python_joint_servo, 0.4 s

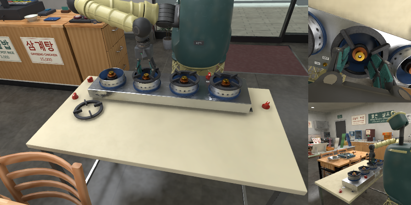R joints 124 64 62 136 -77 -82 68, 504 -248 149, -1 -1 -100, 0 -100 1, 61. Torso joints 523. Base. Camera 1365 29 665, -75 -22 -62, -23 97 -6
arm.servo_j([2.169, 1.113, 1.076, 2.378, -1.352, -1.437, 1.185])
arm.gripper.move(0.061)
torso.move(0.523)
base.move(0.000, 0.000, 0.000)

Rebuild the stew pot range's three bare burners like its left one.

arm.servo_j([2.159, 1.110, 1.067, 2.377, -1.358, -1.427, 1.185])
arm.gripper.move(0.051)
